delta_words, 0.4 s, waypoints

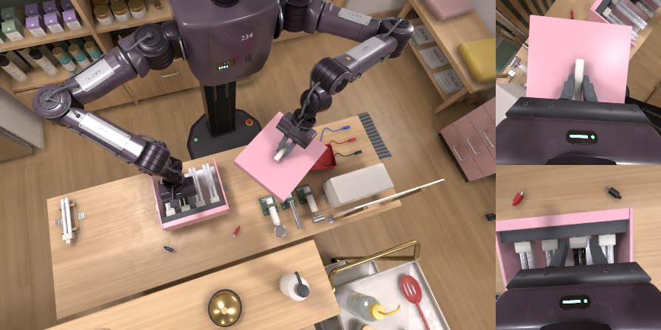R -172 954 175, 11 92 -37, -96 0 -30, 42. L 156 813 332, -30 89 -36, -77 0 64, 16. Base. Camera 1035, 5 94 33, 100 -5 0

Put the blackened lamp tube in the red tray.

R away 1 tipaway 0 close 40 L up 1 tipaway 0 close 15 B500500500
